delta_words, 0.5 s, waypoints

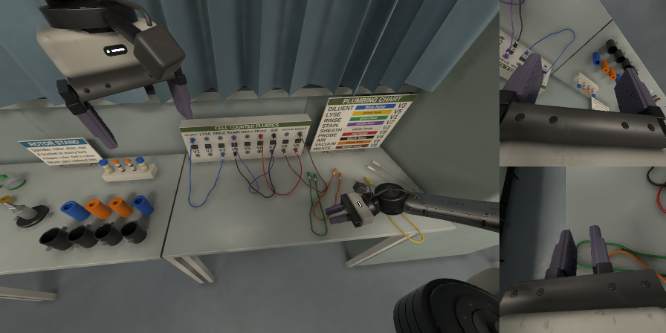R 269 514 249, -90 43 -11, -13 -2 99, 20. L -144 129 207, 0 100 0, -76 0 -65, 94. Base. Camera 606, 0 74 67, 100 0 0

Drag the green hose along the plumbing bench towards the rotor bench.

R right 38 down 13 near 20 tipnear 1 ccw 6 tipright 2 L right 0
